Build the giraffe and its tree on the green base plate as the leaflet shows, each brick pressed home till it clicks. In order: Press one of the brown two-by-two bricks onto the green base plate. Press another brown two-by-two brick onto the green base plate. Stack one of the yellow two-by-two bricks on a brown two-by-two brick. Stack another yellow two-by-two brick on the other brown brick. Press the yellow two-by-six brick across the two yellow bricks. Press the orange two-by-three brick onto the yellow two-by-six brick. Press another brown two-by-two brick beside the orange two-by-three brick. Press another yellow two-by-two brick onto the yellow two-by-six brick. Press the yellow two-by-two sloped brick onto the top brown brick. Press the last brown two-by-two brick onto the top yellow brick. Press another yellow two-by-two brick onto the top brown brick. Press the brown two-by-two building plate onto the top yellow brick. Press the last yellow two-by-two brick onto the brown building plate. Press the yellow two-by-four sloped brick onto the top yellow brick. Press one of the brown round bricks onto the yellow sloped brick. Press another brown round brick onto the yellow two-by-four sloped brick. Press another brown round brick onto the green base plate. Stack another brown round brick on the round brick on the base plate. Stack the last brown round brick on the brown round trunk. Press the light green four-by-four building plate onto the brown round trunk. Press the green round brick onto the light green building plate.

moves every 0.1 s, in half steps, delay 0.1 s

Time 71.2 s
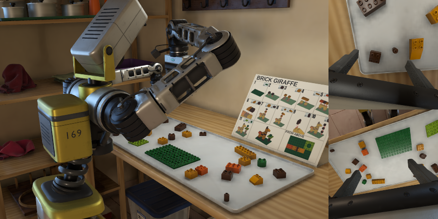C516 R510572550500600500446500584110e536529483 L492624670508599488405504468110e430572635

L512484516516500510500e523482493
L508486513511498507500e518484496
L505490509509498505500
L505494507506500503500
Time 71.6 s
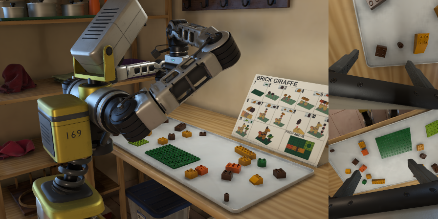C516 R511572550500600500446500584110e536529483 L495621673501600498405500468110e435569634

L503496504
hold
hold
hold
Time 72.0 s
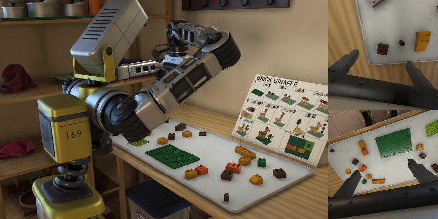C516 R510572550500600500446500584110e536529483 L495620674500600500405500468110e435569634

R521514491500504500484 L500524500500500500460
R544528482500506500468 L500544500500500500460
R567542474500508500500 L500548500500500502460
R580552468500512500484 L500538500500498500475
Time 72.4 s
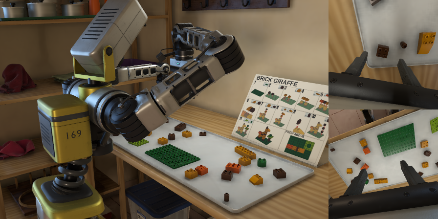C516 R519578546500600500449500586078e540533478 L495627674500600500405500468065e435572634

R586558466500514500500e527538448 L500522498
R588558465500512500484e521536451 L500508500500500500500
R588556463500512500500e518536453
R588556465500512498500 L500500500
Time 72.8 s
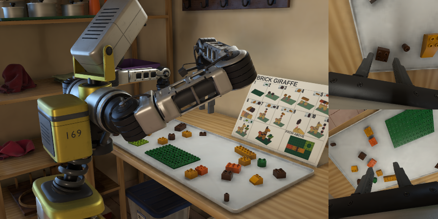C516 R538590538499600500458499591046e545542466 L495630674500600500405500467046e435573634

R588556465500512498500
R586558466500512500500
R586558466500512500500
R586558466500512498500
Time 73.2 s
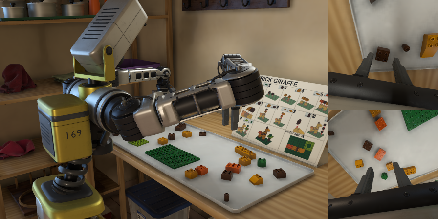C516 R560605529499600500467500595046e548551459 L495630674500600500405500467046e435573634

R586558466500512498500
R586558466500512500500
R586558466500514500500e503522494
R584558466500514498500
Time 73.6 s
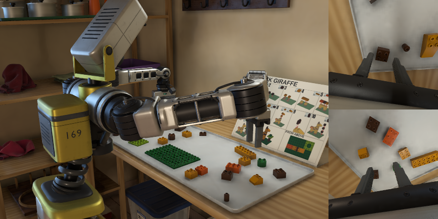C516 R576616523499600500476500597046e549557456 L495630674500600500405500467046e435573634

R579554471500512498500
R567550474500512498500
R546544483500510498500
R525534490500508498500
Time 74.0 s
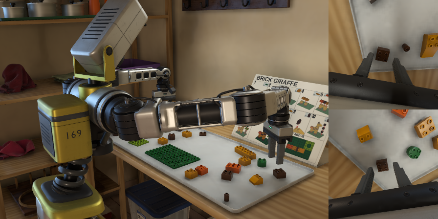C516 R591628517500600500485500599046e550563458 L495630674500600500405500467046e435573634

R510520497
hold
hold
hold
R502514502
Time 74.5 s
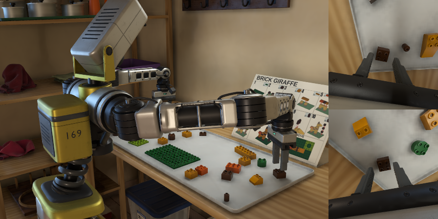C516 R592630516500600500486500599046e550564458 L495630674500600500405500467046e435573634

R503528504
R500530502
R500522500
R500514500
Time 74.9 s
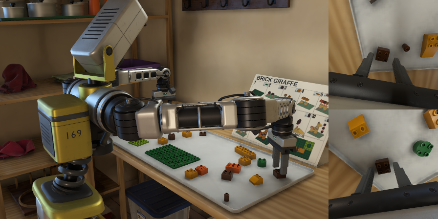C516 R592635517500600499486501599046e551566459 L495630674500600500405500467046e435573634

R500508502502500500460
R500506502502500500460
R500504500500500500466
hold
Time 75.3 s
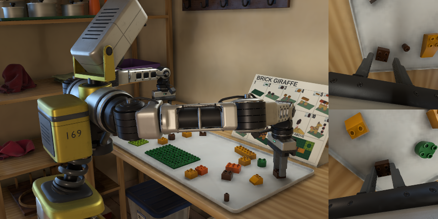C516 R592637517500600500486500599030e551567459 L495630674500600500405500467046e435573634

hold
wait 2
R492480503
R481460509500502500500
R451458523500516500500
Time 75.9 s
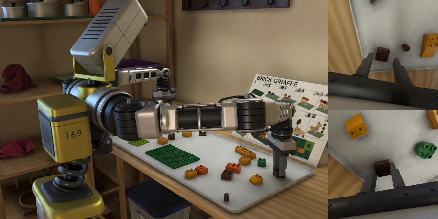C516 R590633518501600500487500599030e550565459 L495630674500600500405500467046e435573634

R420470535500530502500
R405480544500536500500e499478504
R401488546500538500500e500480514
R401494546500538502500e501484520
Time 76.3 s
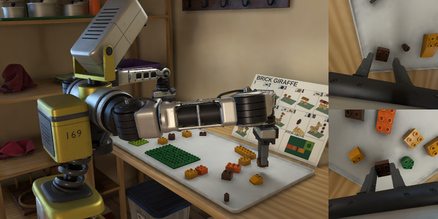C516 R574628525501600500508500600030e550561459 L495630674500600500405500467046e435573634

R401496546502538502500e500484528
R401500546500536502500
R401500544500536502500
R401502546500538500500
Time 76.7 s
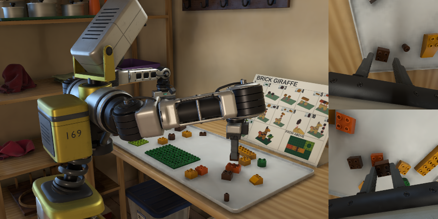C516 R552627536500600500535500594030e550558466 L495630674500600500405500467046e435573634

R401504546500538500500
R401506546500538502500
R403506544502538502500
R411508541502538500500
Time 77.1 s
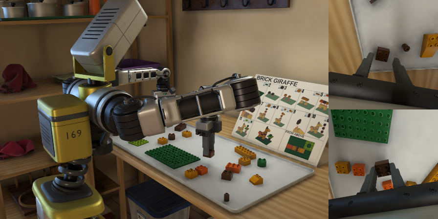C516 R530628546500600499560500580030e549556480 L495630674500600500405500467046e435573634

R422512535500536500500e483490565
R447518524500532500500e485496551
R472522514502524500500
R489516506500514502500
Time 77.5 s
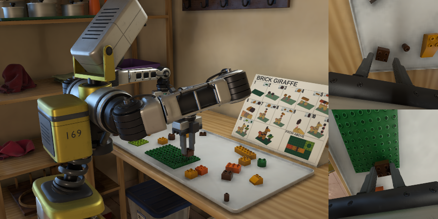C516 R516632553501600500579499561030e546556491 L495630674500600500405500467046e435573634

hold
hold
hold
R498502500 L500516502
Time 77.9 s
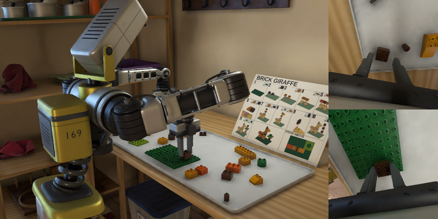C516 R515633553500600500581500559030e546556491 L495630674500600500405500467046e435573634

R498506502 L501530504
R500508502 L502532502
R500510502 L502524502
R500514500502498498500 L500514500
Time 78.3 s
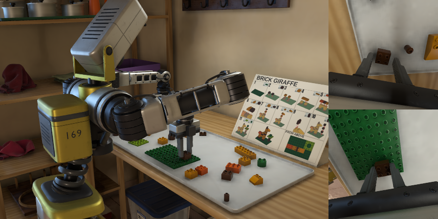C516 R515634553500600500581500559030e546557492 L495636674500600500405500467046e436575633

R500518500 L500508500500500500460
R500518500500500500500 L500506500500500500460
L502506500500500500460
hold
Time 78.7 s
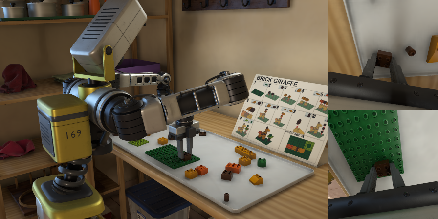C516 R515635553501600500580500559030e546558492 L495637674500600500405500467030e436576633

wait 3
R500508500
R500502500500500500512
R500500500
R500500500
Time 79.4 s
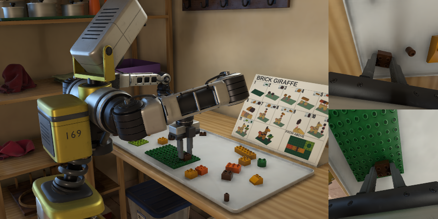C516 R515635553501600500580500559042e546558492 L495637674500600500405500467030e436576633

hold
R502496500 L500500500
R504478499 L501486492
R514460498 L505468475
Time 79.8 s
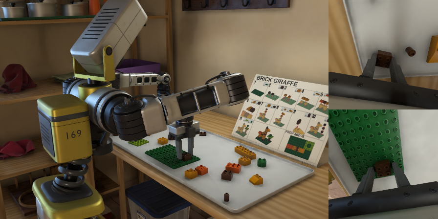C516 R515634553501600500580500559042e546557492 L495637674500600500405500467030e436575634

R543456492500502502500 L508466440500496500500
R577466485 L510476410500492500500
R593478483500502500500 L510484396500492500500
R596488482 L511486393498492500500
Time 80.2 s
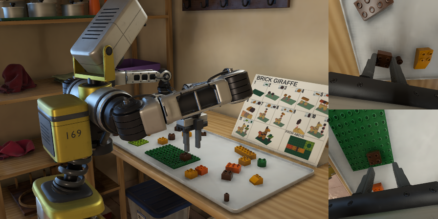C516 R527626551500600500581500559042e548555482 L497631659500600501407500464030e428573635

R596494482500502500500 L511490393498492500500
R596500480500504500500 L511492391498492500500e500490502
R596504480e505508475 L511492391498492500500
R594506481500502498500e504508485 L513492391498492500500
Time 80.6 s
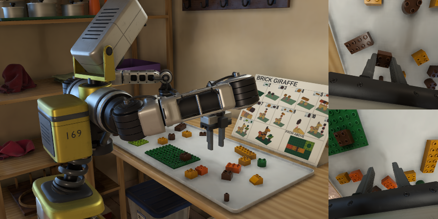C516 R548625547500600500582500557042e550557475 L499628636500600501409500459030e427571635

R589508483500502498500e503508492 L513494391498492500500
R577514485500504500500 L511498393498492500500
R551520491 L511498393500492500500
R528522496 L511498391500492500500
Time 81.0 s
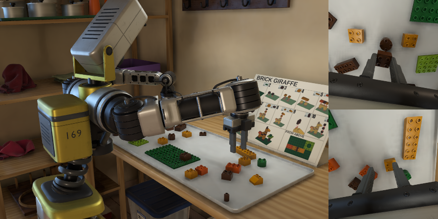C516 R567628543499600500583501555042e550560474 L502627609500600501412500452030e434571634

R512514498500500498500 L511500393498492500500
L511502393498490500500
L513502393500490500500
L512504395500492500500
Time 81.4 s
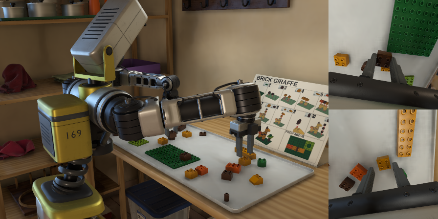C516 R568630543500600500583500555042e550561474 L504627585500600500416500446030e448572629

L511510404498492500500
L508514416498492498500
L506522443500494498500
L502528471500496500500
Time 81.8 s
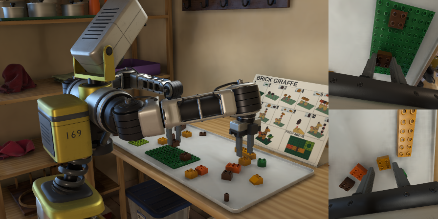C516 R568630543500600500583500555042e550560474 L506631567500600500419500442030e459574623

L503520490
hold
hold
hold
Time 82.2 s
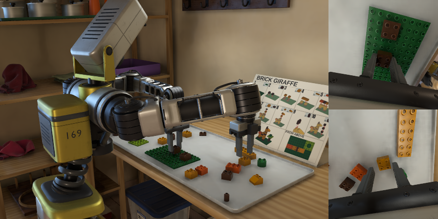C516 R568630543500600500583500555042e550560474 L506633566500600500419500441030e460575622

hold
R502516502 L500502502500498500500
R503530504 L500506502
R500532502 L500510502
R500524500500498500500 L500510500
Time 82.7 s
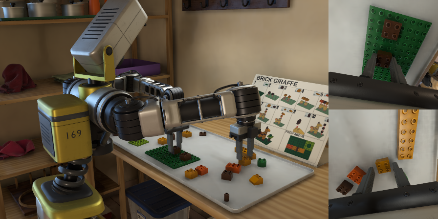C516 R568635543500600500583500555042e550563475 L506634566500600500420500440030e460576622

R500516500 L500514500
R502508500500500500460 L500518500
R500506500500500500460 L500512500
R500504500500500500469 L500510500
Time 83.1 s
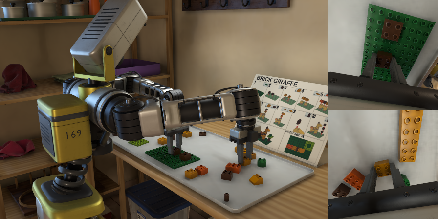C516 R569637543500600500583500556030e551564475 L506636566500600500420500441030e460577622

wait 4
L500504500
L500502500500500500512
hold
hold
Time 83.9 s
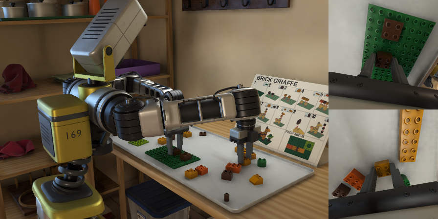C516 R569637543500600500583500556030e551564475 L506636566500600500420500441042e460577622

hold
L500496502
L501480508
L504464518
L515464546
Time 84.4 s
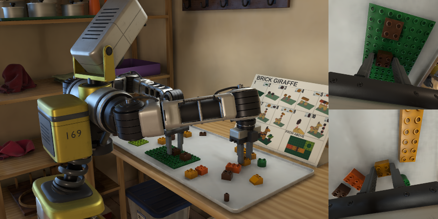C516 R569637543500600500583500556030e551564475 L506632568500600500420500441042e459575623

L521474578
L525482593
R498500500 L526488595
R494484501 L526492595
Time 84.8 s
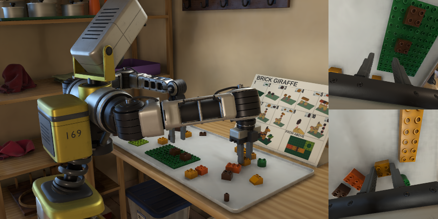C516 R569637543500600500583500556030e551564475 L511628584500600500420500441042e452573627

R482466504 L524494596500500500503
R453462511 L523496594
R423470515500498500500 L523498594
R409476517 L522500588
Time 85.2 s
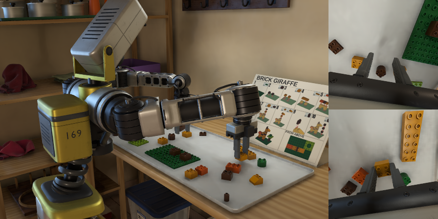C516 R559630545500600500583500556030e550560475 L517627608500600499420499441045e448572629

R405482517 L521504576
R405486517500498502500 L515514550502502500500
R405488517e492478527 L508522525
R405490517500498500500 L501516510
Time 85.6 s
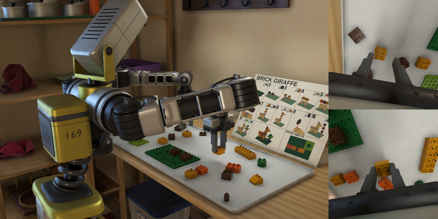C516 R541627549500600500582500557030e549556479 L520629619500600500419499441045e449573629

R405492517500498500500
R411496515500498502500
R425500513500498502500
R449510509
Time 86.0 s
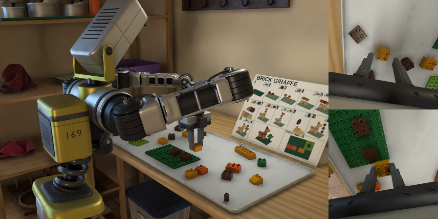C516 R519625553500600500581500558030e546553488 L520630620500600500419500441045e449574629

R473520506500498500500
R488516502
hold
hold
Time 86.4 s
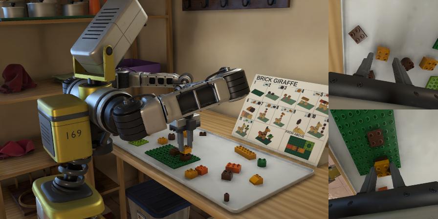C516 R515628553500600500581500559030e546554491 L520630620500600500419500441045e449574629

hold
R500502500 L502514500
R498506500 L502528502
R498510500 L502532502
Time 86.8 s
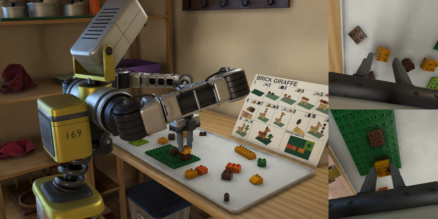C516 R515629553500600500581500559030e546555491 L521633620500600500419500441045e449575628

R500510500 L500526500
R500514500 L500516500500502500500
R500520500 L500510500500502500460
R500522500498498502500 L502506500500500500460
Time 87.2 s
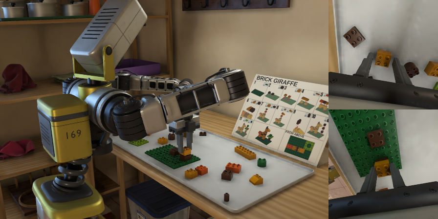C516 R515629553501600501581499559030e546555491 L521637620500600500419500442040e449577628

L502504500500500500460
hold
L500502502
hold
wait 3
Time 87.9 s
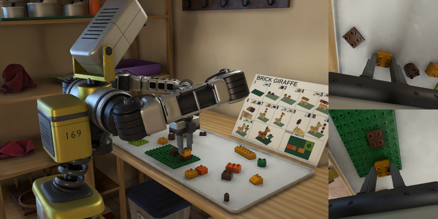C516 R515630553500600500580500559030e546556491 L521637620500600500419500442030e449577628

R500508500
R500502500500500500512
hold
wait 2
R500494500
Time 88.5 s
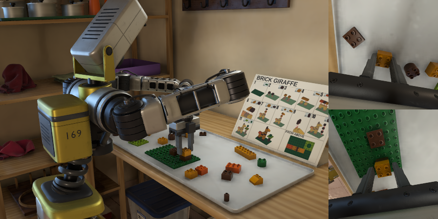C516 R515631553500600500580500559042e546556491 L521637620500600500419500442030e449577628

R504474501
R514454502
R546450508500504500500
R581458515500510500500
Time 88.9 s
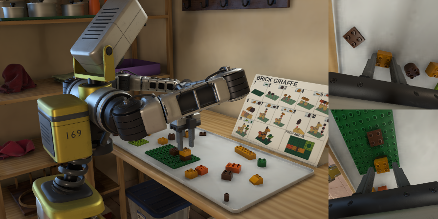C516 R518624554501600500581500559042e546552489 L521637620500600500419500442030e449577628

R602476518500512500500
R605494517498510500500e503506494
R607508517498510500500e502512502
R608514519500510500503e501518510 L500500498
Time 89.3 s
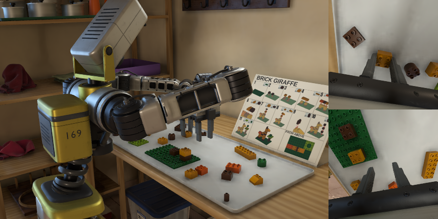C516 R542620558500600500586501551042e547554487 L521637620500600500419500442030e449577628

R608520519502510500500 L499482492
R603522518500510498500 L495464480
R595524517500510498500 L487462451e493476505
R583528515502510498500 L479470422
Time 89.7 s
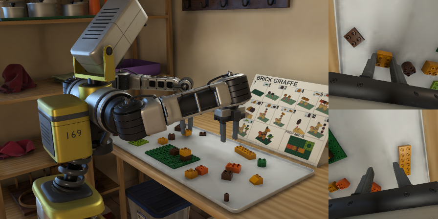C516 R563624561499600499589501545045e546560493 L520632617500600500419500442030e449574629

R556530510502508498500 L475476409
R531528506500506498500 L475480407498498500500
R513520504 L474488405
L474490405
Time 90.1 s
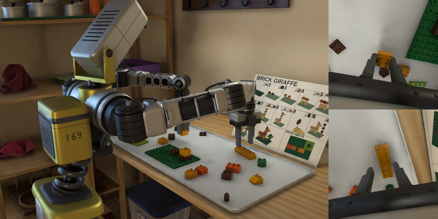C516 R573630563500600500591501540045e545566497 L513627594500600500419500441030e450572628

L474490405
L475492407
L478496412
L479500424
